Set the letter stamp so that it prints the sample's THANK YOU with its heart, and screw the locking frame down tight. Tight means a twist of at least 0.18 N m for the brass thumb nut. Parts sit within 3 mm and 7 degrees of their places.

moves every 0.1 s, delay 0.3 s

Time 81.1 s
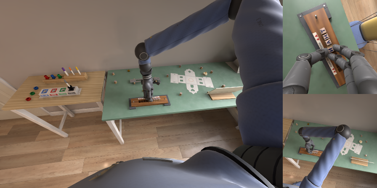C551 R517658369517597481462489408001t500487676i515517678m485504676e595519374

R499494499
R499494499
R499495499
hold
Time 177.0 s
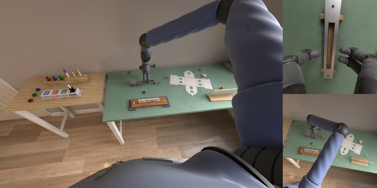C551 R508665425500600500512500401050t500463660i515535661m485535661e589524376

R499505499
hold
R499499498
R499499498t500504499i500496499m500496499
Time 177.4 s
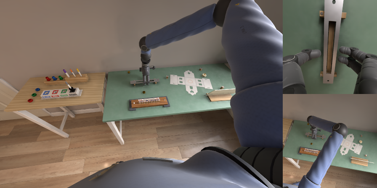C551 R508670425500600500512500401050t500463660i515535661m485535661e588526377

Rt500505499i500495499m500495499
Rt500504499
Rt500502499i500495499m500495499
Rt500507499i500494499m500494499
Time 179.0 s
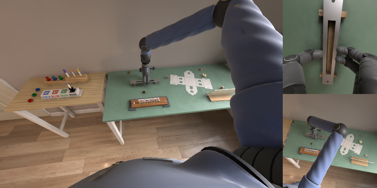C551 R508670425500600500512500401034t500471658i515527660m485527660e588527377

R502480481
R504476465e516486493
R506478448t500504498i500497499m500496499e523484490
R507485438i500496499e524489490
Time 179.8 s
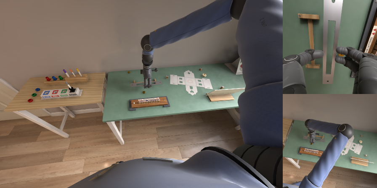C551 R511660403500600501512501401032t500472658i515526660m485526660e599518372

R505506449e508508499
R503507466e505507500
R501505483
R500502494
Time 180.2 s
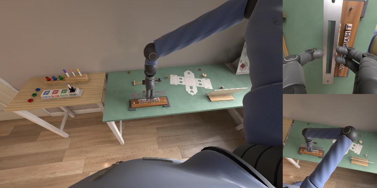C551 R514660376500600501512501401032t500472658i515526660m485526660e606517369

R499500498499500500500
hold
R500498499
hold
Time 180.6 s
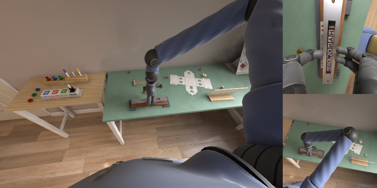C551 R515662366500600501512501401032t500472659i515526660m485526660e606519370

hold
R499499499
hold
hold
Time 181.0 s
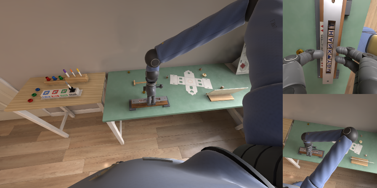C551 R515663366500600500512500401032t500472659i515526660m485526660e607519370

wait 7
R499499499499500499500
R499500498
R499502498499500499500
R500502499
R500503499500500500500
R499503499
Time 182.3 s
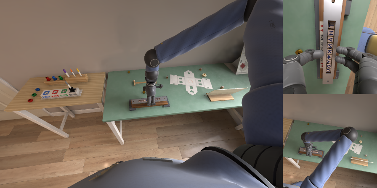C551 R515663366500600499512499401032t500472659i515526660m485526660e606519370

R499503499
R499503499
R499503498
R499503499
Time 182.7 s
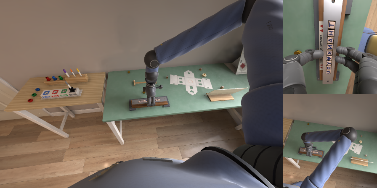C551 R515665366501600498512498401032t500472659i515526660m485526660e606521370

R499503499
R499503499
R499503499e504510501
R500502499e507512500
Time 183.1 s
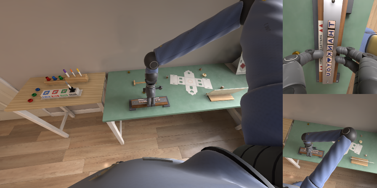C551 R515667366501600498512498401032t500472659i515526660m485526660e605522371

R500498499e501499499
R499498499
Rt500505498i500496498m500496498
hold
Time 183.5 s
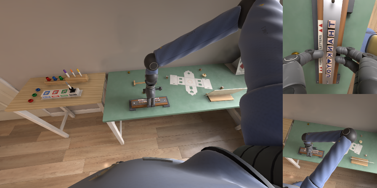C551 R515669366500600498512498401032t500471659i515525660m485525660e606526371

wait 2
Rt500503499i500497499m500497499
Rt500501500i500499500m500499500
Rt500499500i500501500m500501500
Rt500497500i500503500m500503500
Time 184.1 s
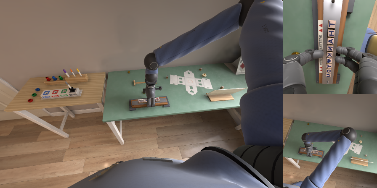C551 R515668366500600498512498401032t500471659i515526660m485526660e605524371

Rt500496500i500504500m500504500
Rt500494500i500508500m500508500
Ri500506500m500506500
hold
hold
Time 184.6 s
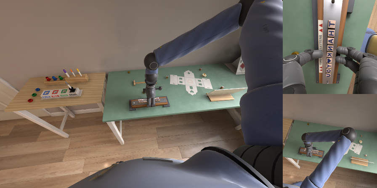C551 R515668366501600498512498401037t500469659i515528660m485528660e605524371

R500496499
R499492499
R499488499
R498485503t500505500i500495500m500495500
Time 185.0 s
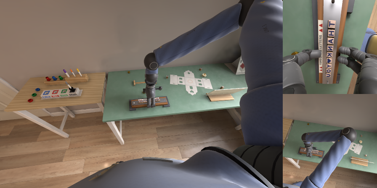C551 R515668366501600498512498401047t500464659i515534660m485534660e605524371

R495487513t500510500
R491492524t500499500i500501500m500501500
R487499538501500500500e489500504
R484504546t500503500i500495500m500495500e485502506
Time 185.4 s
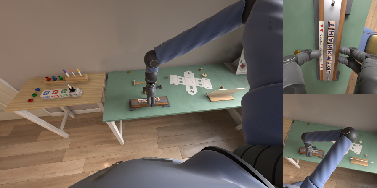C551 R515664366500600499512499401045t500465659i515533660m485533660e606521370

R484507546t500506500i500495500m500495500e482509508
R487508538501500500500i500495500m500495500e486510507
R491506523t500499500i500499500m500499500e490507505
R496502509t500500499i500499499m500498499e497504502
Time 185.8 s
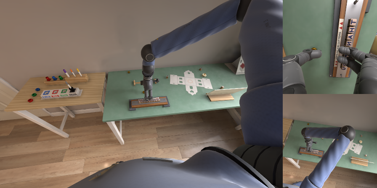C551 R510663382500600499512499401043t500467659i515532660m485532660e601520372

R498499502t500502500i500497500m500497500e500503501
R499499500t500501499i500498500m500498500e502503500
Rt500500501i500500501e501502500
R499500499t500501500i500499500m500499500
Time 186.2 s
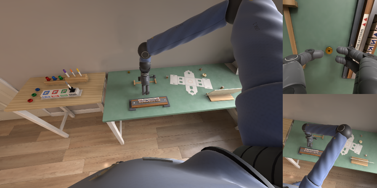C551 R506666394500600499512499401034t500471659i515527660m485527660e596523374

Rt500500501
Rt500501499
Rt500501500
hold
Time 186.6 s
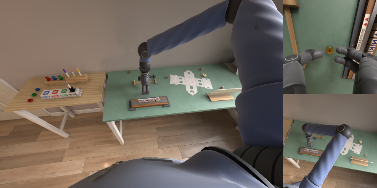C551 R506666394500600500512500401031t500472659i515526660m485525660e596523374

R499499499
R498501499
R497504500501500500500
R497508500
R498510499
R498510499
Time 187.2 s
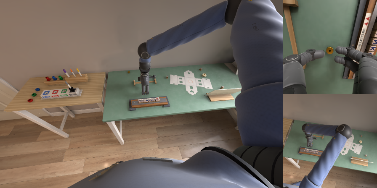C551 R506667394500600500512500401028t500474659i515525660m485524660e596523374

R499509500
R500507499
R500504499
R499501499
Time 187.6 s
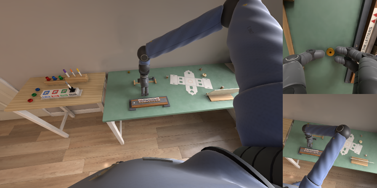C551 R505672394500600500512500401028t500474659i515525660m485524660e594526375

R499501499
Rt500504500i500495500m500495500
hold
Rt500504500
R500500498t500503500i500496500m500496500
